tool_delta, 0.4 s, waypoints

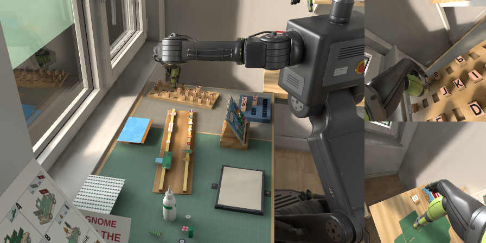R 517 489 1667, 0 100 0, -39 0 92, 96, tips 15 -12 123, 21 106 124, 4 106 125, -13 107 122, -28 104 102. L -24 819 1575, -1 100 1, -33 0 -94, 6, tips 15 -31 125, 15 -61 126, 7 -43 74, -10 -40 66, -22 -39 59. Base. Camera 853, 0 55 84, 100 -1 0

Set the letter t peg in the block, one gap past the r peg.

R500500500500500500500 L500500490500500500494t501487496i502511496m500500495r500500495l501499497 B500500500
